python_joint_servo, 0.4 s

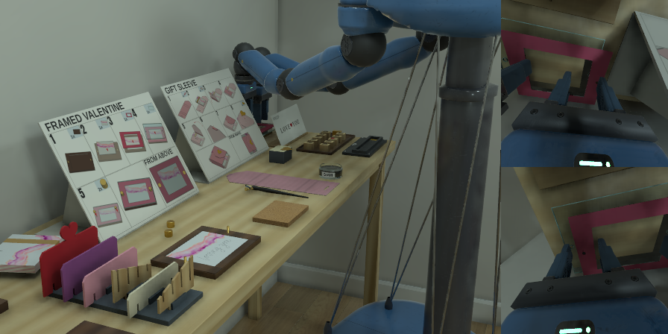R joints -4 56 50 0 -106 -10, 716 -171 855, 0 0 -100, -24 97 0, 49. L joints -22 60 47 0 -107 36, 678 -32 884, 0 0 -100, -24 97 0, 49. Torso joints 531. Base. Camera -773 1724 1371, 60 -75 -28, -78 -63 0
right.servo_j([-0.070, 0.979, 0.881, -0.001, -1.856, -0.175])
right.gripper.move(0.049)
left.servo_j([-0.392, 1.052, 0.824, 0.003, -1.876, 0.635])
left.gripper.move(0.049)
torso.move(0.531)
base.move(0.000, 0.000, 0.000)

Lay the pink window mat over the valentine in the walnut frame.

right.servo_j([-0.071, 0.971, 0.847, -0.002, -1.814, -0.174])
left.servo_j([-0.392, 1.053, 0.820, 0.003, -1.873, 0.634])
